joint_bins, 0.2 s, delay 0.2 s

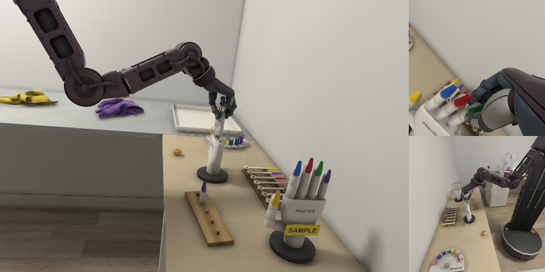R joints 1 24 65 96 5 -72 3, 248 -641 207, 3 -15 -99, 38 -91 15, 9, tips 12 29 104, 20 49 104, 6 52 105, -9 36 47, -18 35 43. Torso joints 814. Base. Camera -592 -642 424, 94 5 -33, 9 -99 12

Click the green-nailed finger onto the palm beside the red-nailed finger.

128 127 128 127 128 130 128 0 128 128 128 128 128 128 128 128 128 128 128 128 128 128 128 128 128 128 128
